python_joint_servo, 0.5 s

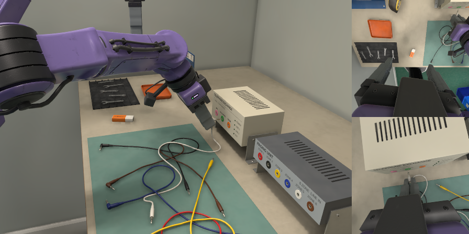R joints 114 4 63 67 80 68 -147, 660 29 57, 49 10 -87, 19 -98 0, 6. L joints 152 29 46 81 0 -118 74, 496 202 254, 0 0 -100, 0 -100 0, 94. Torso joints 568. Camera 508 -637 400, 10 89 -44, 99 -11 0
right.servo_j([1.989, 0.078, 1.104, 1.169, 1.398, 1.187, -2.573])
right.gripper.move(0.006)
left.servo_j([2.656, 0.511, 0.809, 1.421, 0.003, -2.066, 1.285])
left.gripper.move(0.094)
torso.move(0.568)

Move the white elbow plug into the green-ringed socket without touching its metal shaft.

right.servo_j([1.968, 0.051, 1.107, 1.103, 1.409, 1.193, -2.613])
right.gripper.move(0.000)
